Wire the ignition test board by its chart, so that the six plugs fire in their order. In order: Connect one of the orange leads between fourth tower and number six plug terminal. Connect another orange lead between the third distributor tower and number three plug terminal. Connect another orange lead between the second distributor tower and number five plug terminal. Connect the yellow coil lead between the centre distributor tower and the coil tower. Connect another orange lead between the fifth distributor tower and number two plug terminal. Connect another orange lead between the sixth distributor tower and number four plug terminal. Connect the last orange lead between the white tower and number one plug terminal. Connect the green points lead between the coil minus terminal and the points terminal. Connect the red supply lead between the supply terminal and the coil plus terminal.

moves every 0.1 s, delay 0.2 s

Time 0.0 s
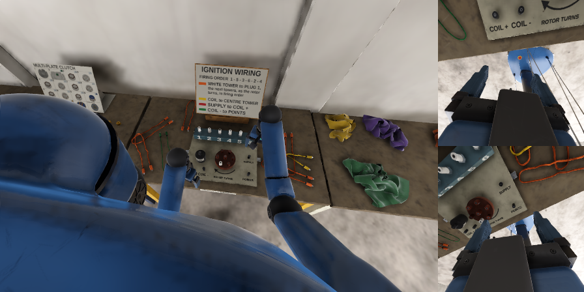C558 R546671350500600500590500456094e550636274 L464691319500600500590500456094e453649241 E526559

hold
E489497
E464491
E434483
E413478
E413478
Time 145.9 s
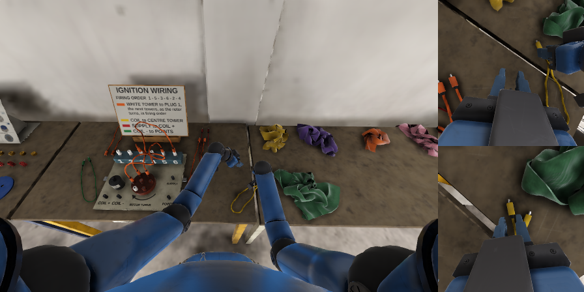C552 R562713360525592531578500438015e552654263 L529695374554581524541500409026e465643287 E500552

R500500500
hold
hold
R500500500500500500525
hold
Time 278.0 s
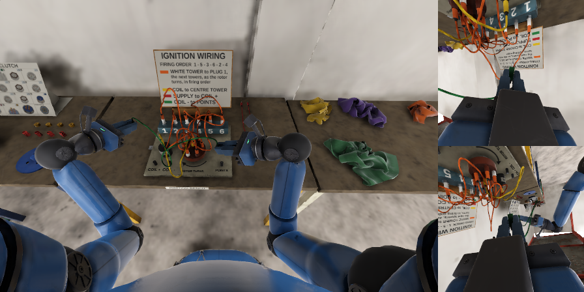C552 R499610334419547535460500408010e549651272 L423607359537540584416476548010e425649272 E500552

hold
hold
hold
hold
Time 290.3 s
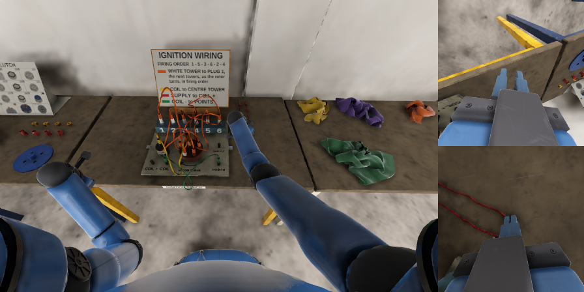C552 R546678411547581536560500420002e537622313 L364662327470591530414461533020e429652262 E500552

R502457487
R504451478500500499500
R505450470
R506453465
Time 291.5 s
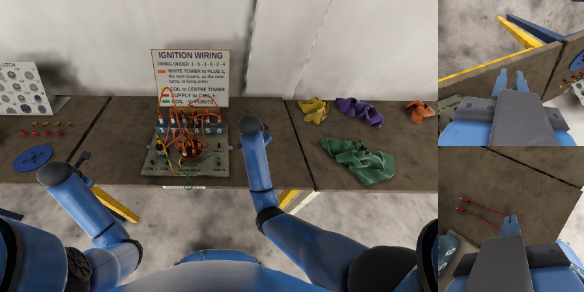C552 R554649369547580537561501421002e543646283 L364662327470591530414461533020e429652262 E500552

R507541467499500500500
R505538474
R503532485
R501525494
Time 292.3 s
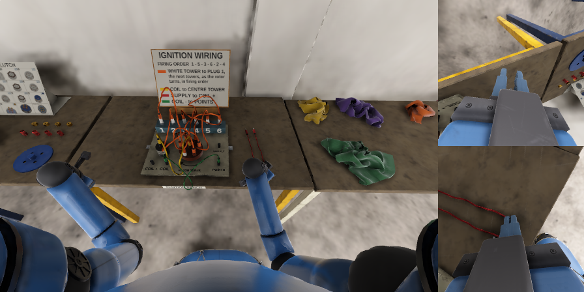C552 R558677347547581536561500420002e551655253 L364662327470591530414461533020e429652262 E500552

R500500500500500500520
hold
hold
hold
hold
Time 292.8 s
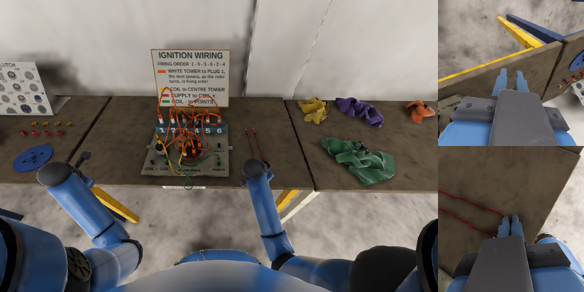C552 R558677347547581536561500421016e551655253 L364662327470591530414461533020e429652262 E500552

hold
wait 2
R500496500 L507486506500503501500
R499493499 L515471512500507503500
R498491499 L521460517502511507500
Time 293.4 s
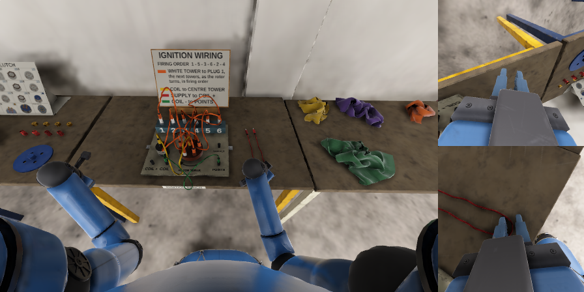C552 R558677347547581536561500420022e551655253 L365660328470590531415460534020e428652263 E500552

R498490499 L524453521505515511500
R499489498 L525449523508517514500
R498488498 L525448523508519515500
R497487499 L525447523508520516500
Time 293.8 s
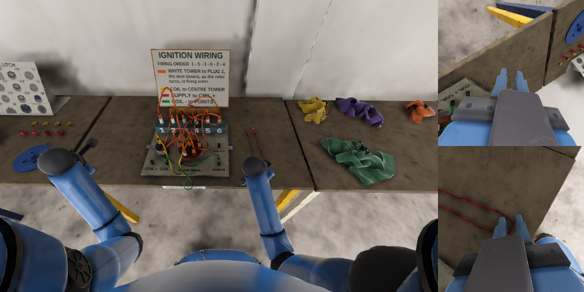C552 R557673346547581536561500421022e551655254 L374643336465584541428448546020e428651267 E500552

R497486499 L526447524508520517500
R497485500 L527447524507521518500
R497484502 L527447524507522518500
R496484505499498501500 L527447524507521519500
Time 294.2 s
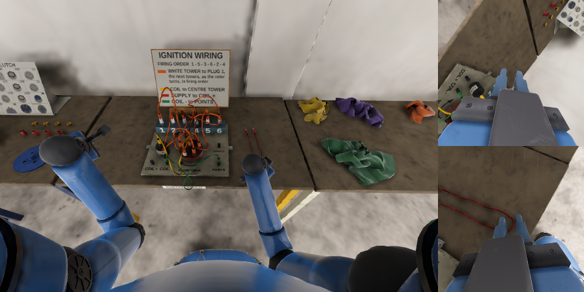C552 R556667346547581536561500421022e550655256 L385619346461569561460427556020e428649274 E500552

R495485508499496501500 L528448524506521520500
R495486510498495501500 L533453526505521519500
R495488512498494501500 L538460529503521518500
R495490514498493502500 L544473532499521516500
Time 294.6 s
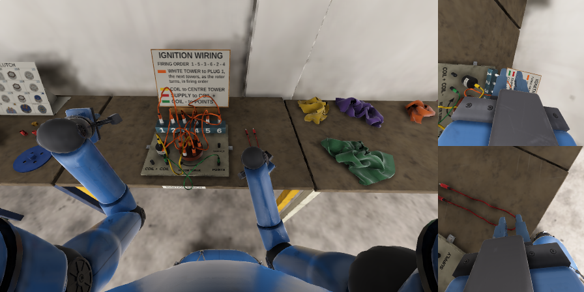C552 R554661349545582537564500423022e549654261 L398596357467551579502417555020e427643287 E500552

R496492516498493502500 L548485535495521515500
R495493517498492501500 L550494536493522515500
R495493516499491501500 L551499536492522515500
R495494516499491501500 L551501535492521515500
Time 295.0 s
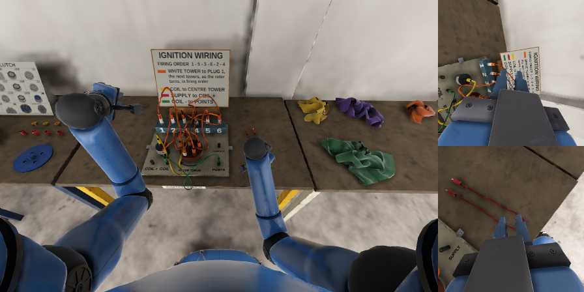C552 R552656355539584538572499430022e547652268 L418586371481548586539424551020e432636300 E500552

R495495517499491501500 L551501535491522515500
R496495516499491501500 L551502535491522514500
R496495515499491501500 L551502534491522514500
R496496514499492501500 L550502534490521514500
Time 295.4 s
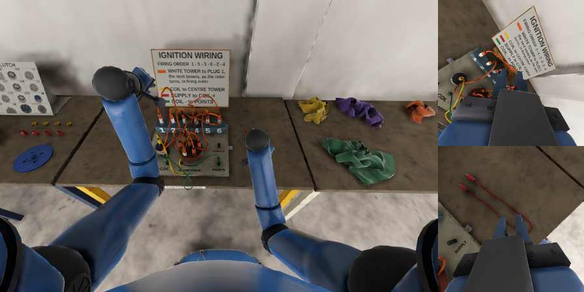C552 R550654363532585541581498441022e546650274 L440586387497557582571443542020e442629309 E500552

R496496514500493501500 L550502534489521513500
R497496513500494501500 L549503533488521513500
R497496512500494500500 L549503532487520512500
R497496511500495500500 L548502533488519511500
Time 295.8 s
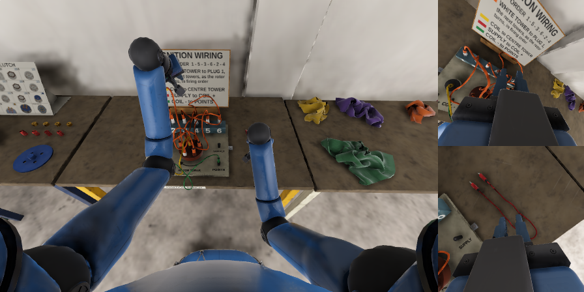C552 R548652370525586544588499452022e546648280 L466588404510572569593469519020e455613321 E500552

R497496510500495500500 L548502533491519510500
R498497509501496500500 L548505534496517508500
R498498508501497500500 L545512533501515505500
R498497507500498500500 L532525524502510503500
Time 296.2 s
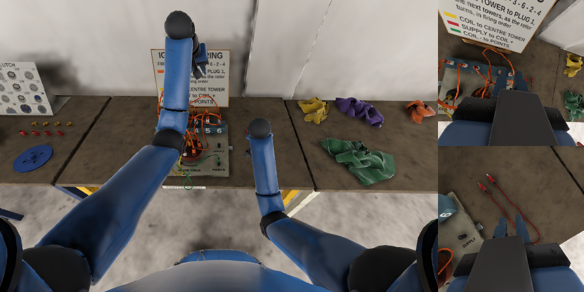C552 R547651374522586546591499458022e546646283 L488589419515583554599485495020e465593329 E500552

R498497506500498500500 L518535514502506502500
R498498505500498500500 L507535507
R498498504 L500529502
R499499502500499500500 L499517500
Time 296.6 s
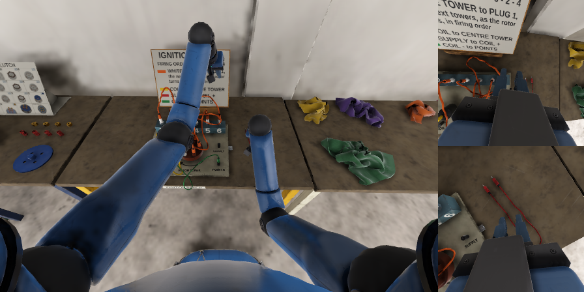C552 R546650377521586547592499461022e546645285 L498602426518582554598489483020e469594328 E500552

hold
hold
hold
R500499500 B501499500
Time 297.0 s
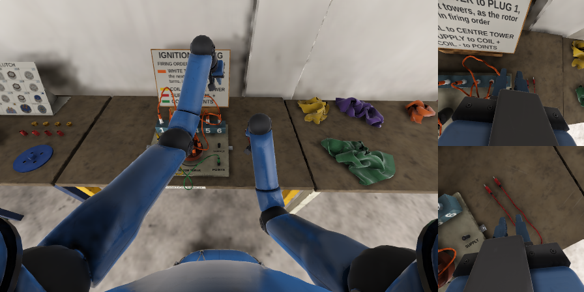C552 R546650378520586547593499462022e546645286 L498606427518582554598489484020e469596327 E500552

B505494500
B511485500
B517477500
B520474499
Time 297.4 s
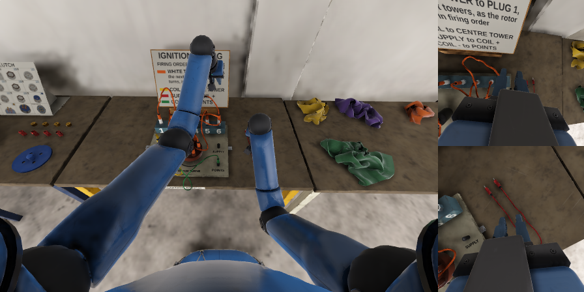C552 R546649378521586547593498462022e548645287 L498606427519582555598489484020e470597328 E500552

B519476499
B513483500
B506493500
hold
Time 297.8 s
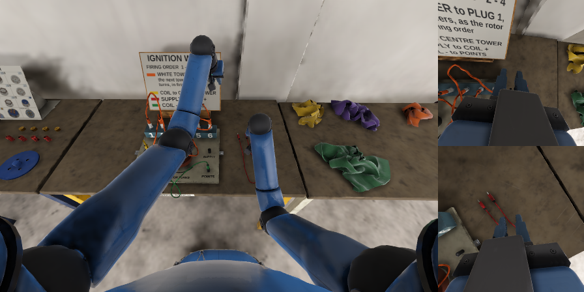C552 R545650377520586547593499462022e543645284 L497607426518582554598489484020e466596325 E500552

hold
hold
hold
hold
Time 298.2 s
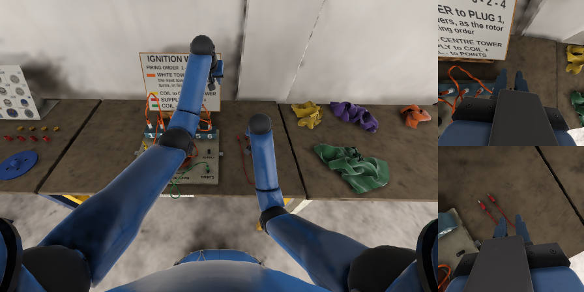C552 R546649378520586547593499462022e547645287 L498606427518582555598489484020e470597328 E500552

hold
L498499499500501500500
hold
hold
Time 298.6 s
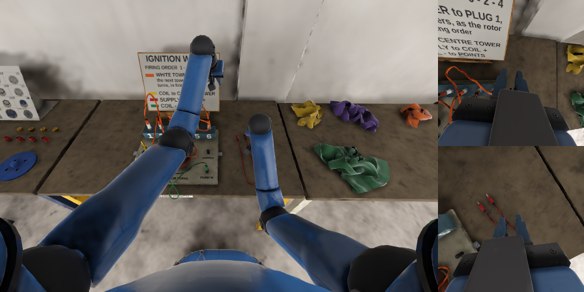C552 R546650378520586547593499462022e546645286 L498607426518582554598489483020e468596327 E500552

R497490511500495500500 L512501498501503501500
R494481524501489500500 L525502497501506502500
R490479538502481500500 L535505496502511504500
R486485547503475500500 L539507495503514505500
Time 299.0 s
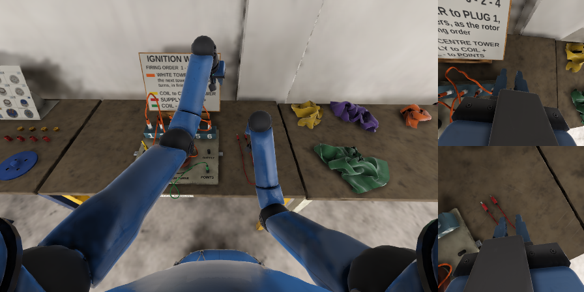C552 R544645383517586549595499470022e546642291 L503607426520582554597491478020e471596326 E500552

R484499550505475500500 L536516494503515505500
R485515546506478501500 L530525495503513504500
R491530528505486501500 L518530497502508502500
R496538510503494501500 L507529498
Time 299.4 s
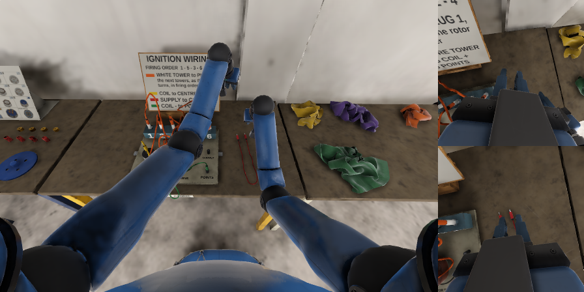C552 R538645404498583556600500505022e547635301 L518614424525581553591499458020e477597324 E500552

R499535500 L502524499
R500526498 L500518499
R500514499 L499509499
hold
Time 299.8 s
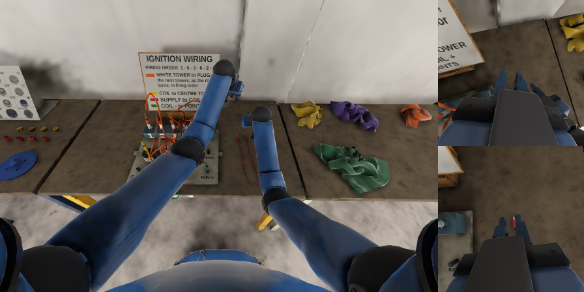C552 R537658406494581558599500510022e548638298 L520624423526581553590500456020e477601322 E500552

hold
hold
R501514497
R502528495499499499500
R502533495498499499500
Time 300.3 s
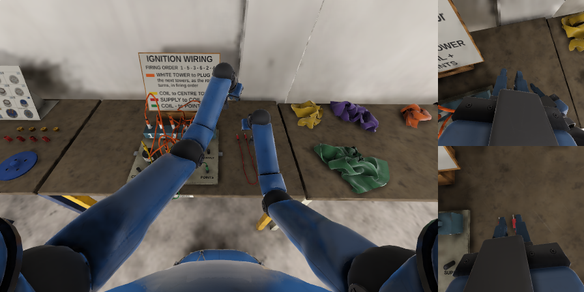C552 R537661406494581558599500510022e548639297 L520626423526581553590500456020e476603321 E500552

R502530497
R501523499
R500515499
R500508499
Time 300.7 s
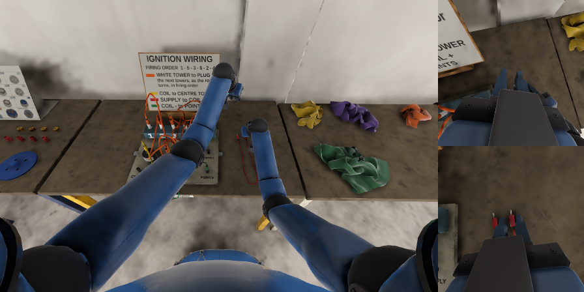C552 R538675405494582557599500511022e549641293 L520626423526581553590500456020e476603321 E500552

hold
hold
hold
R500500500499500500478
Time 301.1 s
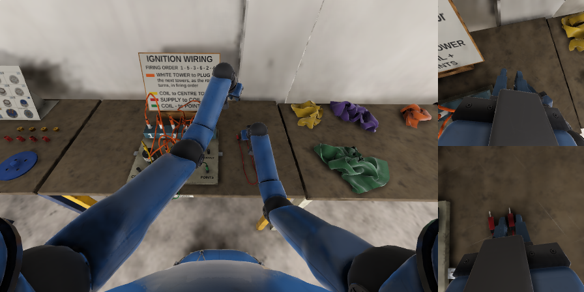C552 R538678405494582557599500511022e549641293 L520625423526581553590500456020e476603322 E500552

hold
R500500500500500500500
hold
hold
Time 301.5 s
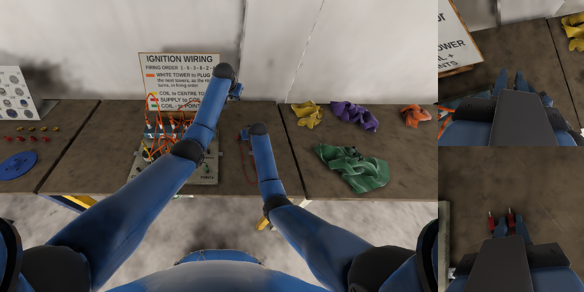C552 R538678405494582556599500511022e549641293 L520626423526581553590500456020e476603321 E500552

hold
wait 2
R501488500 L503487494499497501500
R502474500500500502500 L507477486498492501500
R507462500498501507500 L513483471497482501500
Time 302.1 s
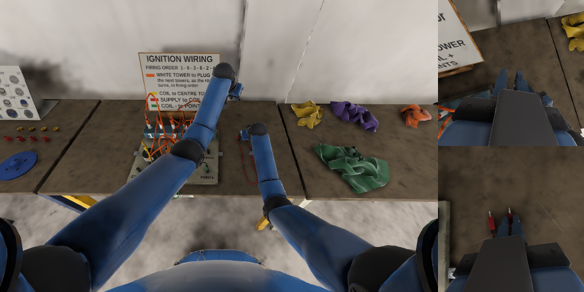C552 R538678405494582556599500511010e549641293 L520626423526581553590500456020e476603322 E500552

R513457500496501512500 L517499459496471501500
R522458502496500517500 L515522463499466501500
R531466503497500520500 L510542475503467502500
R538484505499500519500 L504556488504477501500
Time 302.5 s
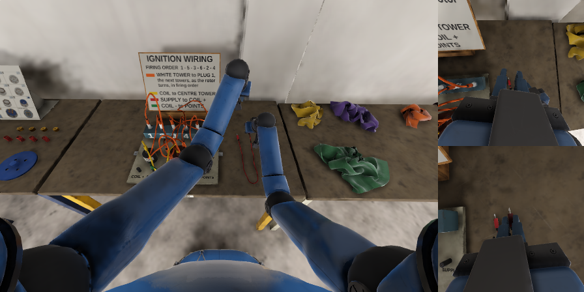C552 R541663405486583554599510510010e552639297 L525620412511583554598499481020e485605316 E500552

R540502506500499517500 L500559497503489500500
R528518504501499512500 L498556500501496500500
R514526502501500506500 L499548499
R504527500 L499538498
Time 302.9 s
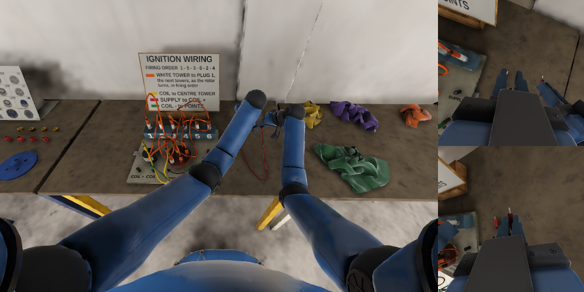C552 R556656406463577552592537510010e564635301 L527642405490581558599500516020e488615307 E500552

R501520499 L500527499
R500511499 L500514499
L500504500
hold
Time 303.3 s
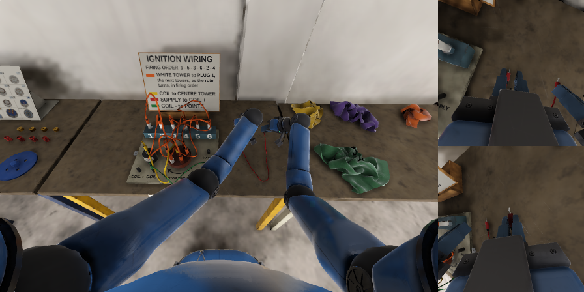C552 R560666407459574553590542510010e567636299 L527660405490581558599500517020e488618305 E500552

R499500500
L500501499
L499513498500501500500
L499526496499502500500
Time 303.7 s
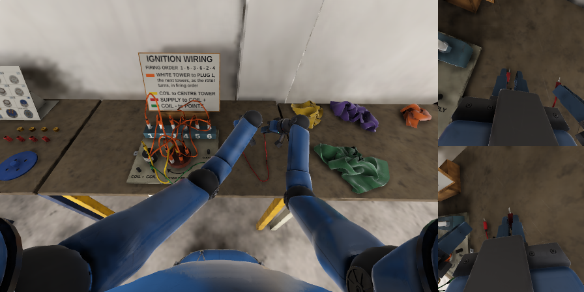C552 R560667407459575553590542510010e566636299 L527661405490581558599500517020e488618305 E500552

L499532496498503500500
L500530498
L500523498
L500515498
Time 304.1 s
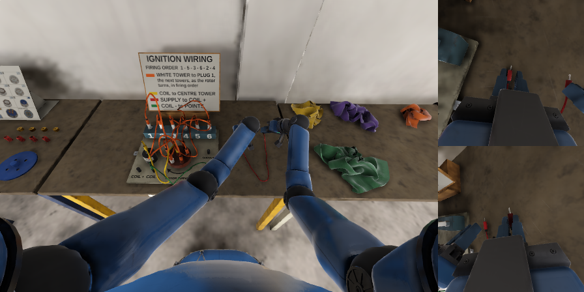C552 R560667407459575553590542510010e566636299 L526672404491582557599501514020e487620305 E500552

L500508499
hold
hold
hold
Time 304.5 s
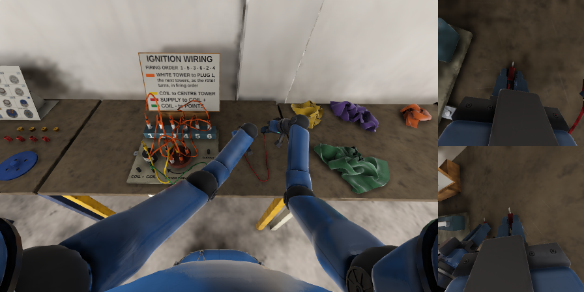C552 R560667407459575553590542510010e566636299 L526678404492582557599501514020e487619305 E500552

L500501500500500500480
hold
hold
hold
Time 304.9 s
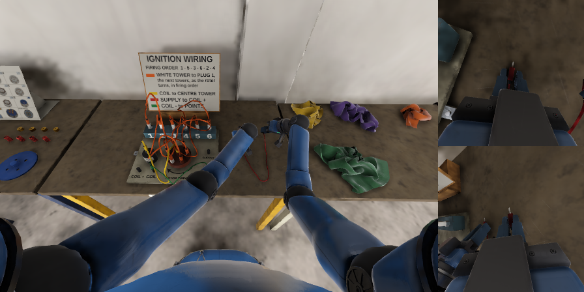C552 R560667407459575553590542510010e566636299 L526678404492582557599500514020e487620305 E500552

L499501500499500500500
hold
hold
hold
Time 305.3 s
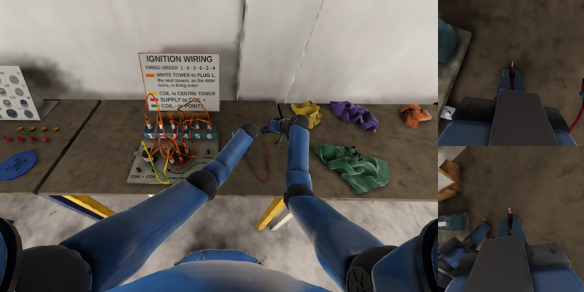C552 R560667407459575553590542510010e566636299 L527678404492582556599500514010e487619305 E500552

R500498500 L499499500
R500494500e500495500 L499495500e500495500
R500488500e500488500 L500488500e500488500
R500482499e500482500 L500481500e500483499
R500477499e500480500 L500477499e500481499
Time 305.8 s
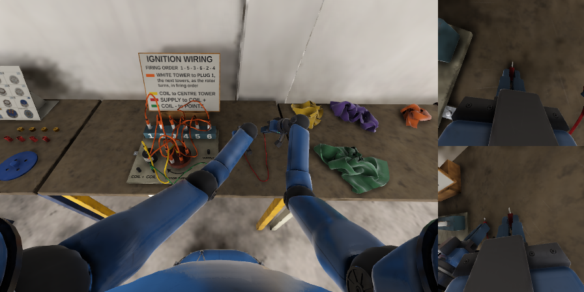C552 R560667407459575553590542510010e566636299 L526678403492582556599500514010e487619305 E500552

R500475499e500479500 L500475499e499481499
R500477499e500480500 L500477499e500481499
R500480500e500480500 L500480500e500480500
R500480500e500480500 L500480500e500480500
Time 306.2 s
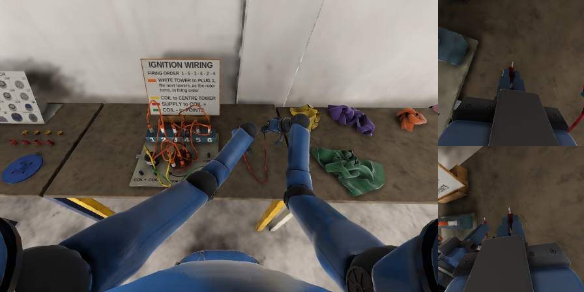C552 R560666407459575553590542510010e566635299 L526676404492582556599500514010e486619305 E500552

R500479500e500480500 L500479500e500480500
R500479500e500480500 L500479500e500481500
R500481500e500481500 L500480500e500481500
R499482500e500481500 L500482500e500481500
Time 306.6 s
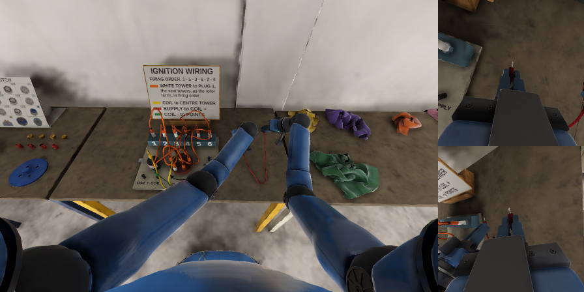C552 R560666407459575553590542510010e566636299 L526676403492582556599500514010e486620304 E500552

R499481500e500481499 L500482499e500481499
R500480499e500480499 L500481499e500481499
R500480499e500480500 L500479500e500480500
R500480500e500480500 L500479500e500481500
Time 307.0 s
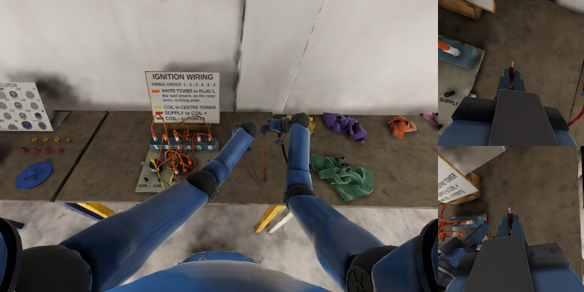C552 R560666407459575553590542510010e566636299 L526676404492582556599500514010e487620304 E500552

R500481500e500481500 L500481500e500481500
R500481500e500481500 L500482500e500482499
R500482500e500481499 L500482500e500482499
R500486499e500482499 L500486499e500481500
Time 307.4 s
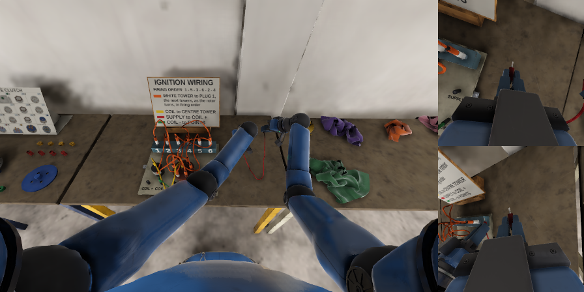C552 R560666407459575553590542510010e566635299 L526676404492582556599500514010e487619305 E500552

R500492499e500486498 L500492499e500485500
hold
hold
hold
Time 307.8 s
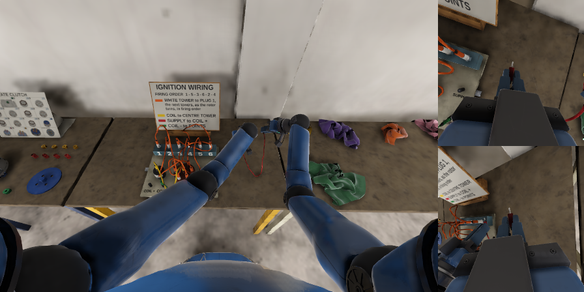C552 R560667407459575553590542510010e566636299 L526678404492582556599500514010e487619305 E500552

hold
hold
R493490497499502503500 L495495485499497498500
R485481493497505506500 L489491469498494496500
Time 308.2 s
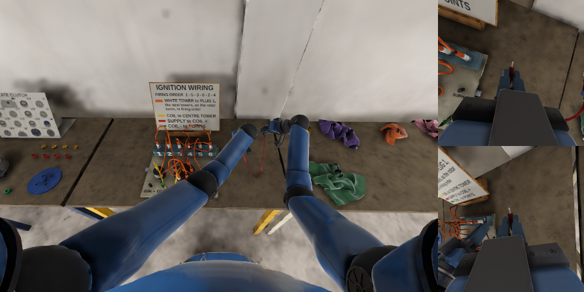C552 R560668407459575553590542510010e566636299 L526678403492582556599500514010e487619304 E500552

R479474490495508508500 L485490457497492494500
R476469490494510510500 L482488451496489493500
R474467489492511514500 L481487447495486491500
R472467488490513517500 L481487445494484490500
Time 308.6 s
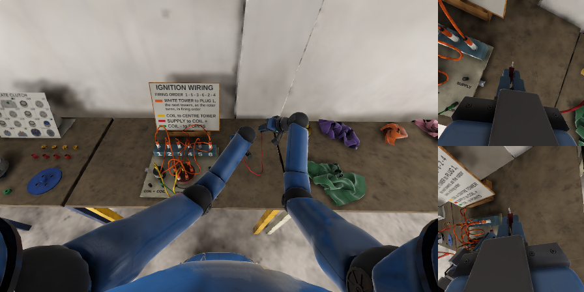C552 R553659404457573553586551499010e563637297 L522674389493585553597494523010e479635291 E500552

R469469487488515518500 L482487444493483489500
R467473487487516518500 L482487444493482488500
R467480486486515518500 L482487443493480487500
R466485485486515517500 L481486443493479485500
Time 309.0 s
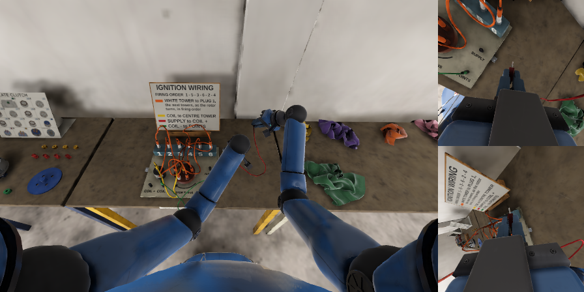C552 R542647400451570551571566477010e561638297 L515669368495589545589483543010e473644281 E500552

R465490485486515517500 L480486445495479483500
R465494486486515517500 L478487448498479481500
R465497486485515517500 L470488455498479481500
R465498485484515517500 L459490465497478481500
